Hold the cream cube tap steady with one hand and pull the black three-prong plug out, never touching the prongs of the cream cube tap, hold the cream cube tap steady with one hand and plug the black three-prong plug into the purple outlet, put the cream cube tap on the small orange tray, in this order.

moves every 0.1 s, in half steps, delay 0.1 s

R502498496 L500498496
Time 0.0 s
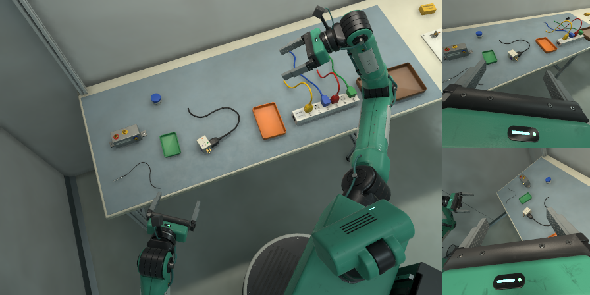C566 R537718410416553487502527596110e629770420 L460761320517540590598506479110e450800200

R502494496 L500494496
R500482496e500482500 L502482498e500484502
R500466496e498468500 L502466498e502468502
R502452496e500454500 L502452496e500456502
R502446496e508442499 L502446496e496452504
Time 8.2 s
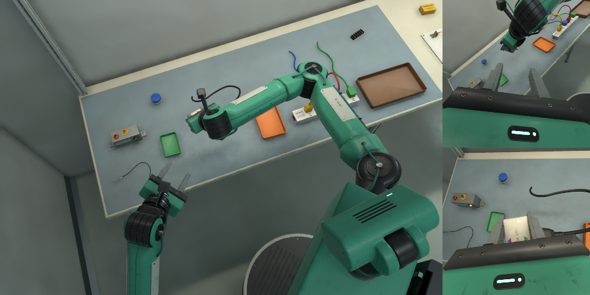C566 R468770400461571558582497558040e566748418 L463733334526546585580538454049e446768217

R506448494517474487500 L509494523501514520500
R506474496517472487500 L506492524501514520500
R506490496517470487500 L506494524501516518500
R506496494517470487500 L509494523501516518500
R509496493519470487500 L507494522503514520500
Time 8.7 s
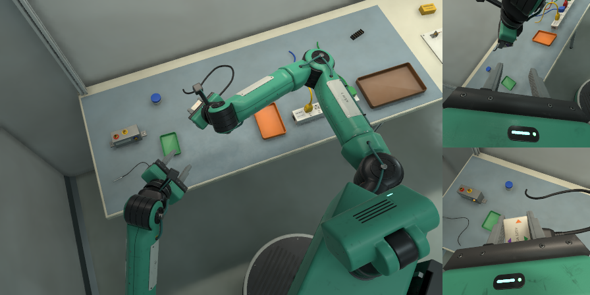C566 R470758399454567558561477576039e570737421 L465732342530551581563553443049e444762227

R507496492519470487500 L509492523503514520500
R507496492517470487500 L507494520501514518500
R506496494517472487500 L507494520501514518500
R506498494517472487500 L507492522501514518500
R507496492517470487500 L507492522501514520500
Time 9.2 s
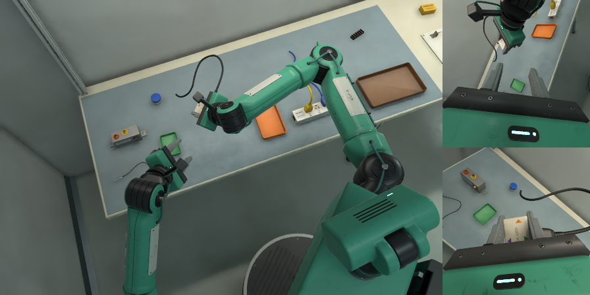C566 R471758398446564554534457584040e576735423 L466730349531556577544564436049e444757235

R509496493519470487500 L507494522503514520500
R509496493519470487500 L507494522503514518500
R507496492517470487500 L507492520501514518500
R507496490517472487500 L505492520501514518500
R509498491519472487500 L507494522501514520500
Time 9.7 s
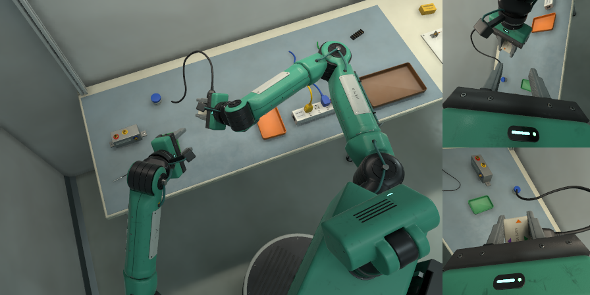C566 R473758397438562548503441581039e582733424 L468729356531561573522570432049e444751243

R507498490519470485500 L507494522501514520500
R507498492517470485500 L507492520503514518500
R509496493517472487500 L505492520503514518500
R509496491517470487500 L505494520501514518500
R507498492517470487500 L507492520501514520500
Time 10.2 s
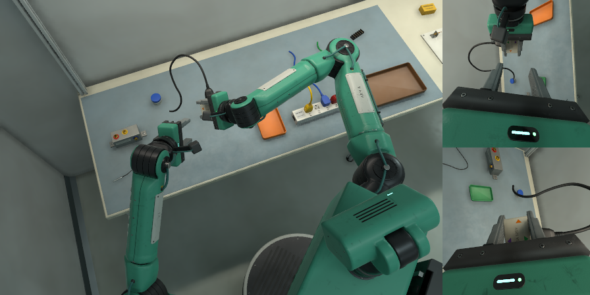C566 R475758395434563541473430566040e588731425 L469728363529566570499573432049e445745250

R509498493517472487500 L505494522501514520500
R509498491519470487500 L505492522501516518500
R509498491519470487500 L505494520503516518500
R509498491517472487500 L507494520503514518500
R507496490517472487500 L505492520501514520500
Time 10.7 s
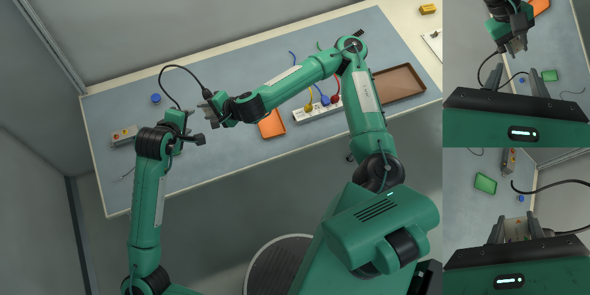C566 R477758394432566532448426542039e593729425 L470727370526570566476571434049e447739257

R509498493519470487500 L505492522501514520500
R509498493517470487500 L505492522503514518500
R509498491517472487500 L507494522503514518500
R509498491517474489500 L507496522501514520500
R509498493515476489500 L506500526501514518500
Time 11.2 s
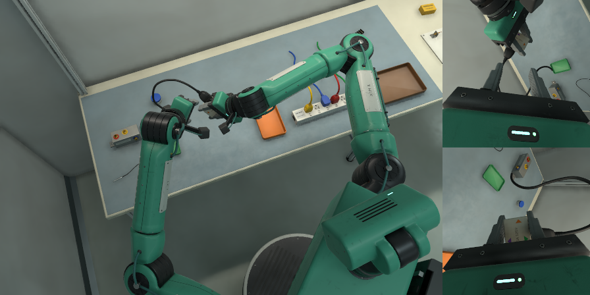C566 R478758392432569525432428516039e595727425 L471725377523574564456566439049e450734263

R504498494509486493500 L510514537501512516500
R502498496502496498500 L513526543501510514500
L513538541501506510500
L514542537
R500496496 L510536527
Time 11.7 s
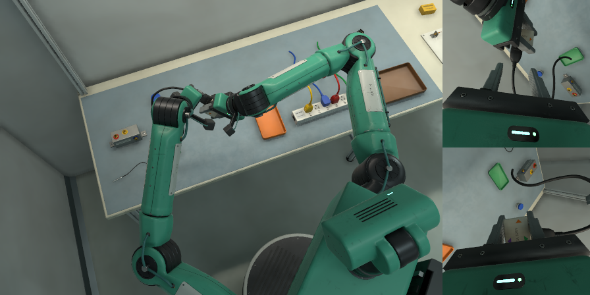C566 R480759392433571522427431503040e597727425 L474732389519577562441559445049e456733273

L507524516
L504512506
hold
hold
hold
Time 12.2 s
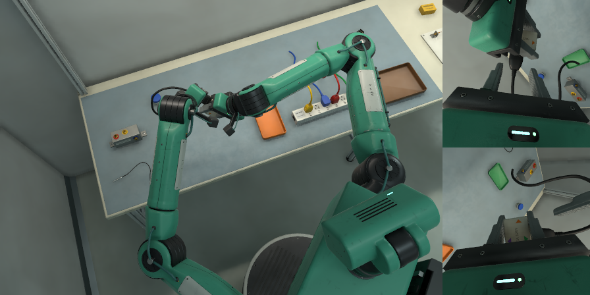C566 R479759392433571522428431503040e596727425 L475737393518576562441559445049e457734274

hold
hold
R502496494 L502496494e504508504
hold
L502496494
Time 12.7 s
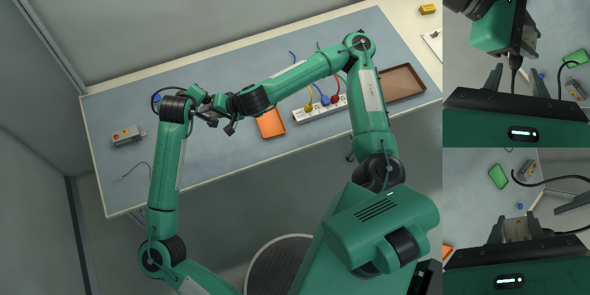C566 R480759392433571522428431503040e596727425 L475737392518576562441559445049e457735274

hold
hold
L505510510500500500487
L508522525500498500500
L508526525
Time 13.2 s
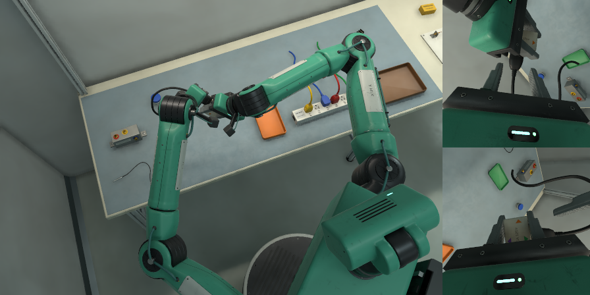C566 R480758391433571522428431503040e596727425 L476739394518576562441559444036e459736276

L507524518
L505518510
L506512506
L504504502
hold
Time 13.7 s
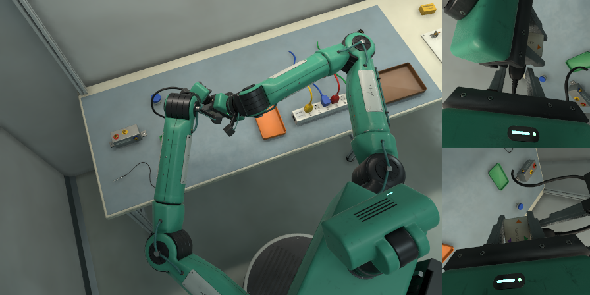C566 R480758391433571522428431503040e596727425 L477745399518576562442559444036e461738279

hold
L502498496502500500463
hold
R500498496 L502498496500500500500
hold
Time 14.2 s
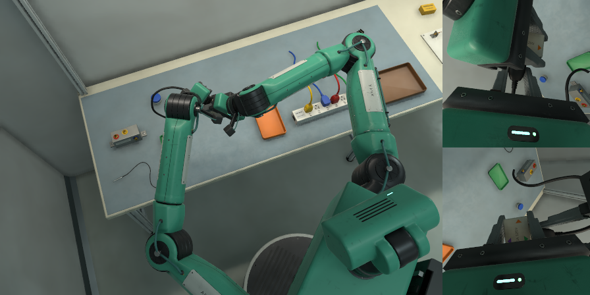C566 R480758391433571522428431503040e596727425 L477745399518576562442559444028e460738279

hold
hold
R504500496498502502500 L496490498
R506504494496506504500 L490484497
R508508495494506504500 L484480497
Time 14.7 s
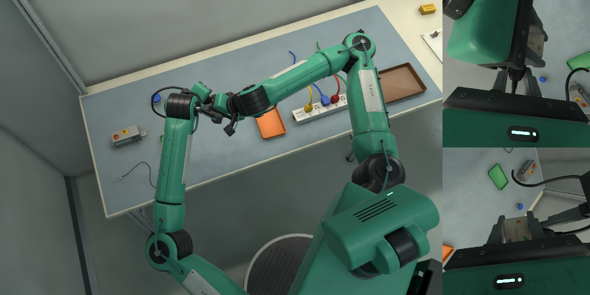C566 R480758391433571522429430505040e597727425 L477744399518577562442559444028e461737279

R510512495494506502500 L478478497
R512514495494508502500 L472472496
R514516493492508501500 L466466496
R516518493 L456458495
L452454495
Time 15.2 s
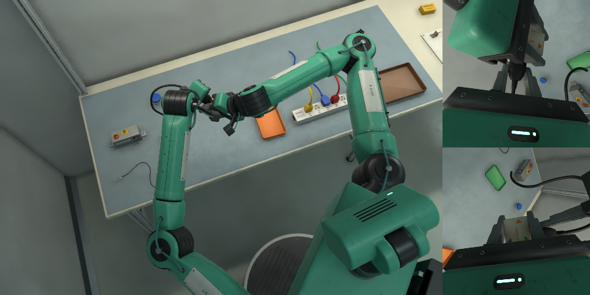C566 R481760391432570522430429510040e598728426 L474741400518577561441559444029e461734279

R500496496502498500500 L464462498
R498492498 L464464498500498500500
R504492502494508504500e506492500 L473484488497490490500
R512492507485522509500e514496501 L483506477495480480500
R514492507483526511500e514504501 L492514473494476476500
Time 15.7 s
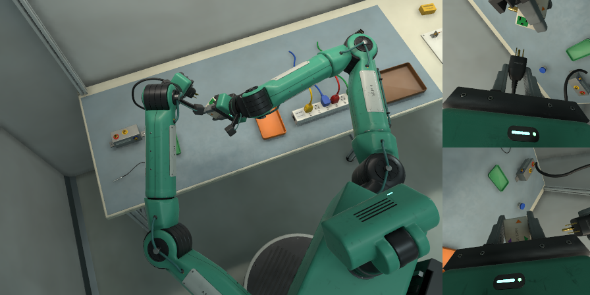C566 R482759392431569522432428516040e600727426 L464734398519576562448561440028e460731278

R512494507481526511500e512508501 L498516476492476475500
R510494507481526511500e506510500 L499514478492478475500
R508494507481526511500e502510500 L501516478494478476500
R506494506481526511500e500506500 L502518476494476476500
R504492504483526513500 L502516476494476476500
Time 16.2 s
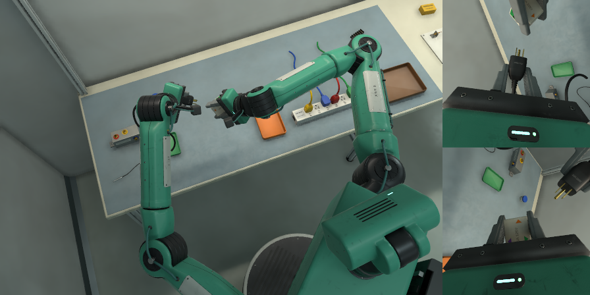C566 R484758394431567527446427542040e602729426 L463739393523576561476565428028e457736274

R504492502483526513500 L503514478492478473500
R504494504481528511500 L505514480492478473500
R502494506481528511500 L505516480494478476500
R500492504481526513500 L505516480494478476500e497530490
R500492502481526513500 L507514480492476475500e501534490
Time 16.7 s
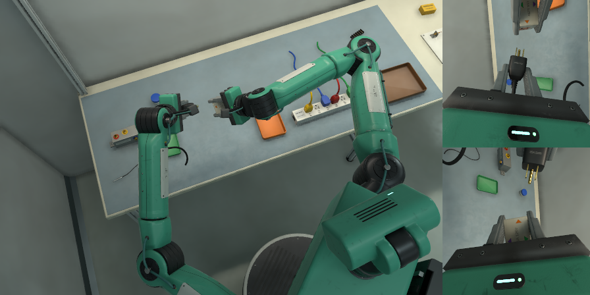C566 R485757397432564534471433568040e601731426 L464744388528573562512561422028e454744269

R500494502481526511500 L509516481492476475500e499530488
R498494502483526511500 L511516481494478476500
R496494502483526513500 L511516481494478476500
R496492502481526513500 L511516483492476475500
R496492502481526511500 L513514483492476475500
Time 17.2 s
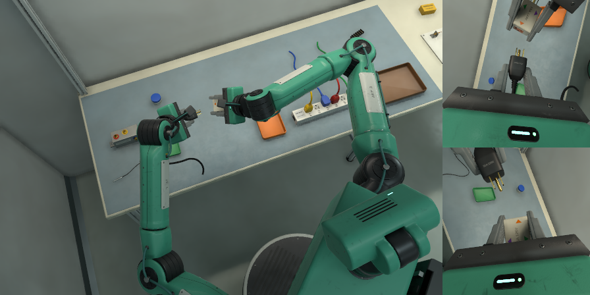C566 R484756398433563540498445584040e598733426 L466749383531571563543549424028e453752264

R496494500481526511500 L515514483494478476500
R494494500481526511500 L513514483494478476500
R492494499481526513500e478498499 L513516483494476474500
R490494499483526513500 L517516485494476474500
R490492499483526511500 L519514485494478476500
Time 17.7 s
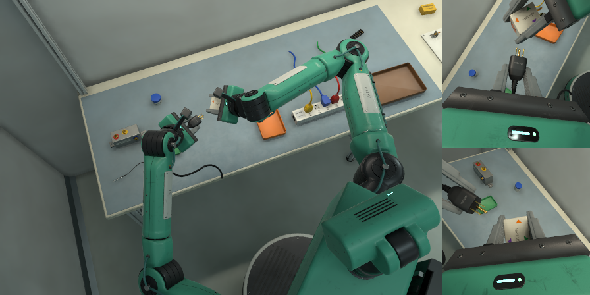C566 R482755399437564544525463589040e592733425 L470754380533567566570530435028e453760259

R490494497481526511500 L519514485492478475500
R486494497483524511500 L521514487491480477500
R484494497485522509500 L521512489495482482500
R490496495490514505500 L516508493497488488500
R496496496496508504500 L510504495499494492500
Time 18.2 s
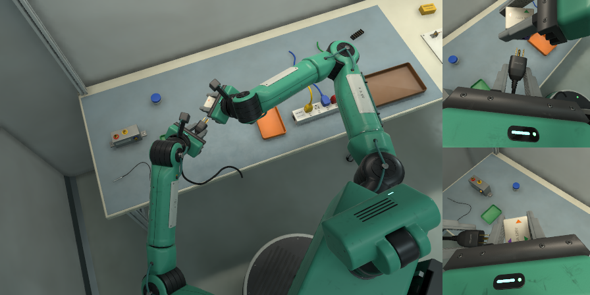C566 R478754399442565548548480585040e585735424 L475759377534564569585510448028e454766256

R500496496498504502500
L502498496500498500500
hold
L500498496500500500500
hold
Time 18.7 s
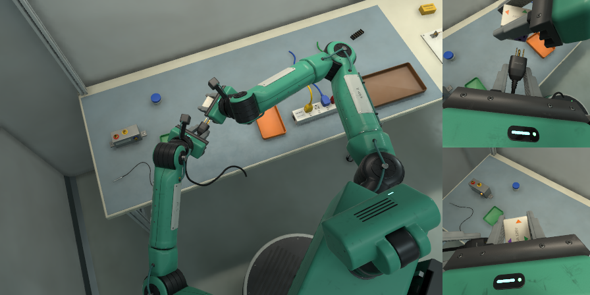C566 R477754399442566548550482585040e584735424 L476759377534564569586508450028e454766256

L502496502502498498500
L509494511504496496500
L513494515504496496500
L511496513
L507496511
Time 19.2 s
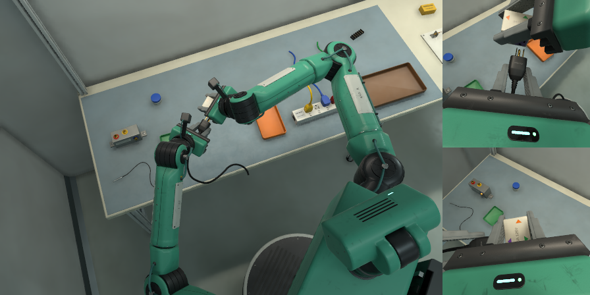C566 R478754399442566548550482585040e584735424 L478758380534562571588507452028e455767258

L507494509
L508494507
L507494509
L506494506
hold
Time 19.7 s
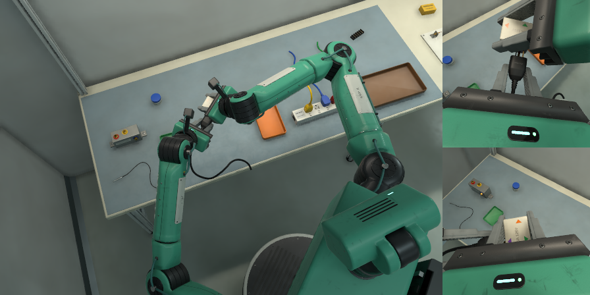C566 R478754399442566549550482585040e584735424 L479758383534562571588507452028e456766261

hold
R499500492498504502500 L508494507
R497502488496508506500 L513492517
R497502486494508506500 L517490521
R497502482494508506500 L519488523e514500527
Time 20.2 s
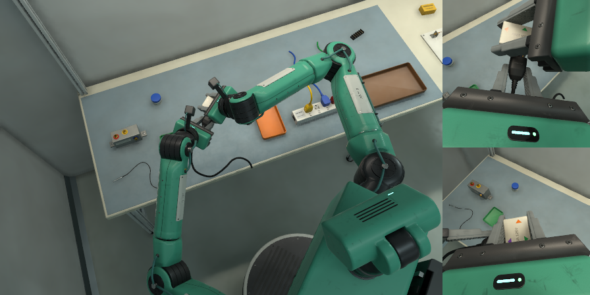C566 R477754400443565550553483583040e584735424 L480758385534563570588506452028e457764263

R496502476492508505500 L520486525
R492504471492508505500 L522486526506498496500
R492502471 L521488523
R492504469494504506500
R492504467 L523488522
